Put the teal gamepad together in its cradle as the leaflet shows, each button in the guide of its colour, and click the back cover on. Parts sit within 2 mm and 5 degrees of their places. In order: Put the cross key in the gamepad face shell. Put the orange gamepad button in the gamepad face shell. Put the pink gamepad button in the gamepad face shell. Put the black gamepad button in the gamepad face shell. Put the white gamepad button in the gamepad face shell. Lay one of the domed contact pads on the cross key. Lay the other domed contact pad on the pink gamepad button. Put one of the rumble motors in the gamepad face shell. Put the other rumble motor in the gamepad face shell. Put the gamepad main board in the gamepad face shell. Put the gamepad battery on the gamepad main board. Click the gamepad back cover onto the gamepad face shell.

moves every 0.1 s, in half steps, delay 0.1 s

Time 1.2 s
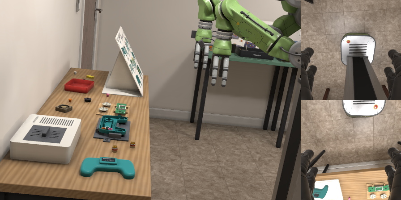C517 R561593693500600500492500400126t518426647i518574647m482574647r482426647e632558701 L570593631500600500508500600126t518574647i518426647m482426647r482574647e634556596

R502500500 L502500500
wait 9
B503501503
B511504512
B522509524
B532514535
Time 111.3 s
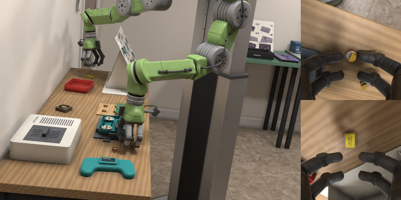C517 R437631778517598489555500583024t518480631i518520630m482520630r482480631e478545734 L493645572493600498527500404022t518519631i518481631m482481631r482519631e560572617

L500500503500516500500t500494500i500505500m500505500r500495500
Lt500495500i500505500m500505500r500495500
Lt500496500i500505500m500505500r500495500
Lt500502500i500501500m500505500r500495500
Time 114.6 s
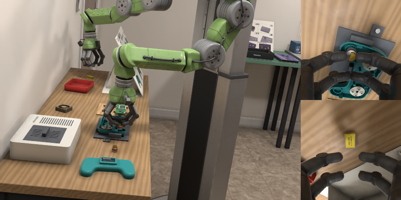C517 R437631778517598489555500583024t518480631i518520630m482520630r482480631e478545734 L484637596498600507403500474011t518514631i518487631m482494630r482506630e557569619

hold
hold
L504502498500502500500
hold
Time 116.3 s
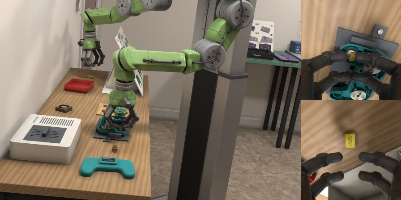C517 R437631778517598489555500583024t518480631i518520630m482520630r482480631e478545734 L484640596499600507403500475011t518514631i518487631m482494630r482506630e557570619

L502502501t500498499i500505497
Lt500499500i500502499m500501500r500499500
Lt500501500i500499500m500499500r500501500
Lt500502500i500498500
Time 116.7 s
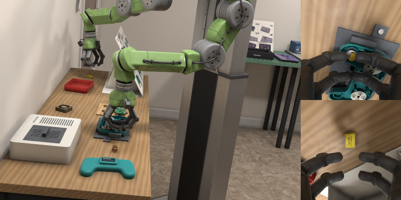C517 R437631778517598489555500583024t518480631i518520630m482520630r482480631e478545734 L484640597499600507403500475012t518514631i518486631m482493630r482507631e557570619

Lt500503500i500497500m500498500r500502500
Lt500503500i500497500m500497500r500503500
Lt500504500i500496500m500491500r500509500
Lt500501500i500498500m500491500r500509500
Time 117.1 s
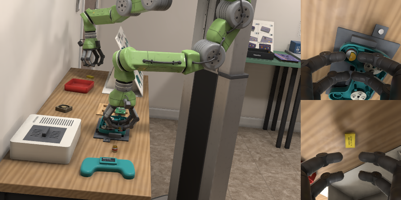C517 R437631778517598489555500583024t518480631i518520630m482520630r482480631e478545734 L484640597499600507403500475019t518518631i518483631m482489630r482511630e557570619

hold
Li500500499
Lt500499500
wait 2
L501490496
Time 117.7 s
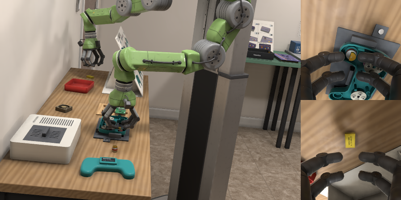C517 R437631778517598489555500583024t518480631i518520630m482520630r482480631e478545734 L484640597499600507403500475019t518518631i518482630m482483630r482517630e557570619

L502482491
L502474476500496500500
L501470459500494500500t500501500i500499500m500498500r500502500
L496478436500490500500
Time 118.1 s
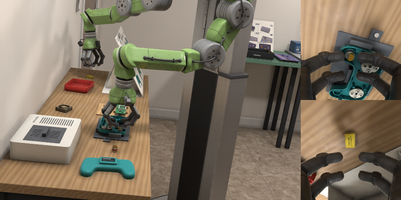C517 R437631778517598489555500583024t518480631i518520630m482520630r482480631e478545734 L484635592498600507404500473020t518518631i518482630m482482631r482518631e556569618

L495490420500486500500r500501500
L497496411500486500500t500501500
L497498411497486500500
L497502426497488500500
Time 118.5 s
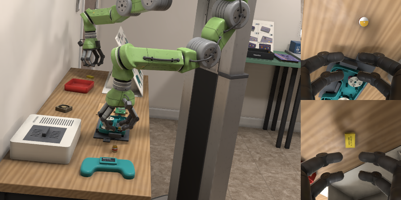C517 R437631778517598489555500583024t518480631i518520630m482520630r482480631e478545734 L483634574497600507407500463022t518519631i518481630m482481631r482519631e550567611

L499506446500490500500
L500508469
L502508486497498500500
L504504495
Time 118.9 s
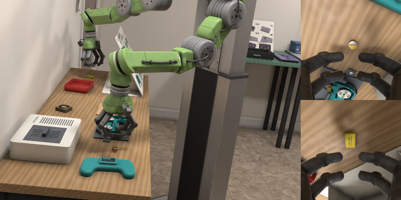C517 R437631778517598489555500583024t518480631i518520630m482520630r482480631e478545734 L482636566497600507409500459022t518519631i518481630m482481631r482519631e546566607

hold
hold
L501500498
hold
L503504497500504500500
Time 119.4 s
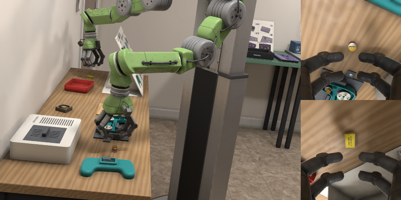C517 R437631778517598489555500583024t518480631i518520630m482520630r482480631e478545734 L482636566497600506409500459022t518519631i518481630m482481631r482519631e546566607

L501510496500508500500
L503518497
L503524500502502501500
L503528500
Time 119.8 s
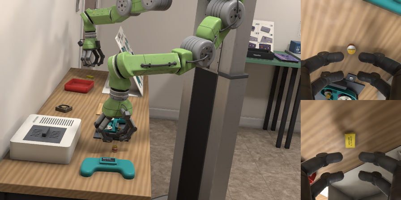C517 R437631778517598489555500583024t518480631i518520630m482520630r482480631e478545734 L482640565498600507407500462022t518519631i518481630m482481631r482519631e546566606

L501528498
L503522500
L503512500
L504506501
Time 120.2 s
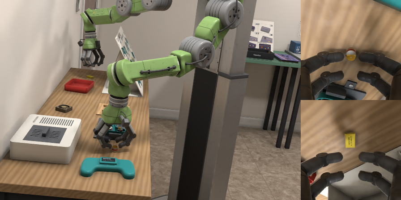C517 R437631778517598489555500583024t518480631i518520630m482520630r482480631e478545734 L482645565498600507407500462022t518519631i518481630m482481631r482519631e545566605

hold
hold
Lt500495500i500505500m500505500r500495500
hold
Lt500495500i500505500m500505500r500495500
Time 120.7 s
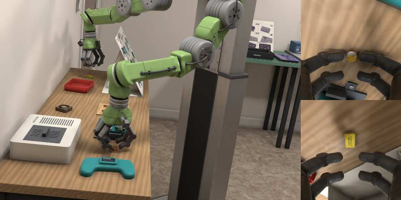C517 R437631778517598489555500583024t518480631i518520630m482520630r482480631e478545734 L482645565497600507407500462017t518516631i518483631m482483631r482517631e545567605

Lt500497500i500505500m500505500r500495500
Lt500502500i500500499m500505500r500495500
Li500500499m500505500r500495500
Lm500505500r500495500
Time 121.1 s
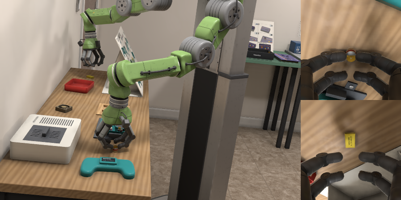C517 R437631778517598489555500583024t518480631i518520630m482520630r482480631e478545734 L482645565497600507407500462014t518515631i518486631m482489631r482511631e545567606

L501500498m500505500r500495500
Lm500505500r500495500
Lt500496498i500503499m500502498r500498498
Lt500496500i500502501m500503500r500497500
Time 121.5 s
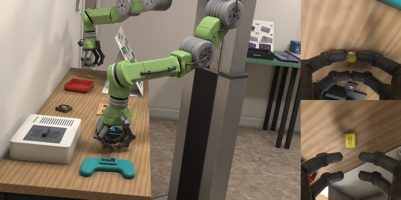C517 R437631778517598489555500583024t518480631i518520630m482520630r482480631e478545734 L482645565497600507407500462014t518516631i518486630m482493631r482506631e545567605

Lt500494500i500504500
Lt500498499i500502499m500503498r500497498
Lt500498498i500505497m500505496r500495496
hold
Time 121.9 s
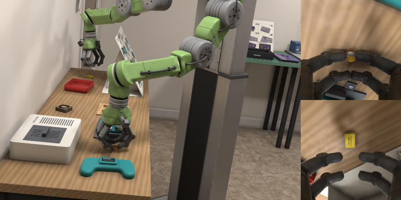C517 R437631778517598489555500583024t518480631i518520630m482520630r482480631e478545734 L482645565497600507407500462012t518514631i518486631m482494631r482506631e545566605

hold
L503492503i500504498
L502482507500496500500
L500466518500488500500
L500454534500480500500
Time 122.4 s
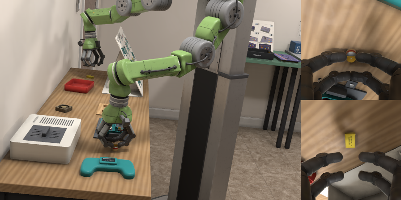C517 R437631778517598489555500583024t518480631i518520630m482520630r482480631e478545734 L482642566497600507408500460012t518514630i518486630m482494630r482506630e546567607

L500452555500470500500
L500456571500458500500
L498472588500448500500
L498486601501440498500
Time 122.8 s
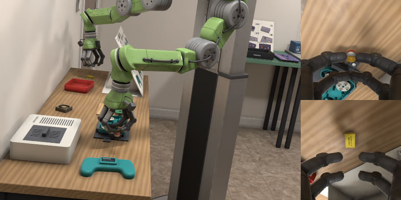C517 R437631778517598489555500583024t518480631i518520630m482520630r482480631e478545734 L482633579495600505421499438012t518514630i518486630m482494630r482506630e553568615

L498496607503436500500
L500498605502436501500
L501500603502438501500
L502502599502440501500
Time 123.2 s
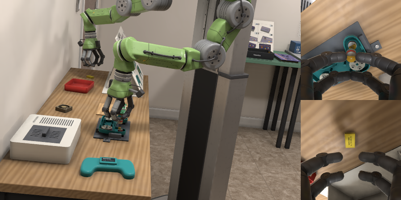C517 R437631778517598489555500583024t518480631i518520630m482520630r482480631e478545734 L481632601494600502457499410012t518514630i518486630m482494630r482506630e560570621

L501506588503446500500
L503512574503454500500
L503520555502466501500
L503526537502476501500
